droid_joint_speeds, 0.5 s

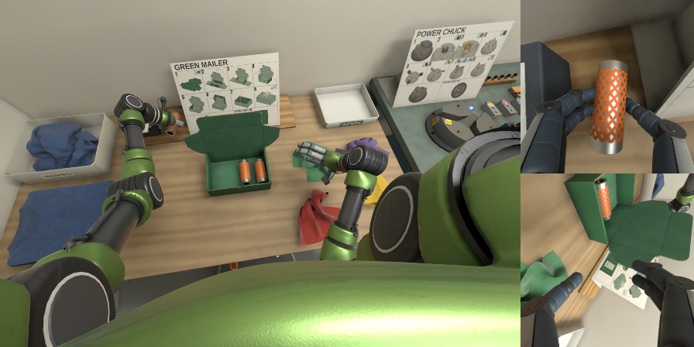R joints 32 -17 132 20 -97 -80, 434 -254 962, 65 61 -45, 12 51 85, 70, tips 0 -44 145, 12 43 146, -12 43 147. L joints 9 37 54 40 -86 51, 759 244 865, 47 -1 -88, -29 -95 -14, 34, tips 0 29 145, 12 -23 147, -12 -20 147. Torso joints 642. Base. Camera 94 -12 1626, 41 -9 -91, -21 -98 0

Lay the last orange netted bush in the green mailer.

[0.00, 0.00, 0.00, 0.00, 0.00, 0.00, 0.45, 0.000, 0.000, 0.000, 0.000, 0.000, 0.000, 0.000, 0.000, 0.000, 0.00, -0.01, 0.05, 0.00, -0.03, 0.03, 0.85, 0.000, 0.000, 0.000, 0.000, 0.000, 0.000, 0.000, 0.002, -0.001, 0.000, 0.000, 0.000, 0.000]
